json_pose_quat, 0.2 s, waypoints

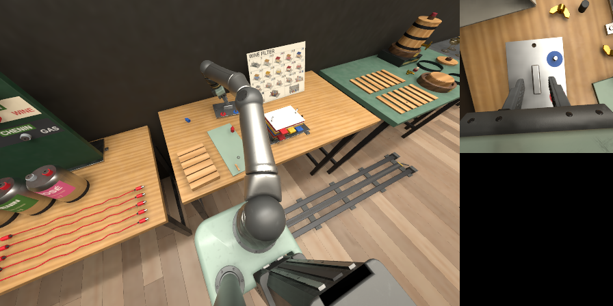R 728 -185 74, -7 -40 -91, -99 17 0, 40. Base. Camera -4 121 677, 51 -23 -83, -41 -91 0
{"arm": {"position": [0.728, -0.185, 0.074], "rotation": [0.160, 0.630, -0.748, 0.134], "gripper": 0.040}, "base": [0.000, 0.000, 0.000]}

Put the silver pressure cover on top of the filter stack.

{"arm": {"position": [0.727, -0.191, 0.034], "rotation": [0.160, 0.632, -0.746, 0.135]}}
